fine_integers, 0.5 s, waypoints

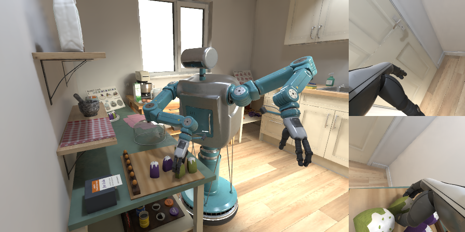R 492 106 53, 3 -13 -99, 97 22 0, 44, tips 15 17 124, 24 76 126, 7 76 125. L 349 530 210, 0 0 -100, -73 -68 0, 96, tips 15 12 123, 21 -106 124, 4 -106 125. Base. Camera 1079 587 556, -72 -62 -30, -65 76 -2
49156,10622,5253,18886,23737,-1302,4419,1501,1687,12436,2381,7626,12552,663,7585,12526,34927,53041,21013,28812,-12515,-34,9600,1523,1201,12309,2117,-10567,12423,411,-10621,12529,0,0,0

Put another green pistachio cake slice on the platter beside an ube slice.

49085,7511,13259,18885,23740,-1297,2774,1549,2734,12337,2355,7067,12432,655,7165,12445,34931,53056,21042,28813,-12514,-35,9600,1523,1201,12309,2117,-10567,12423,411,-10621,12529,-1,2,0
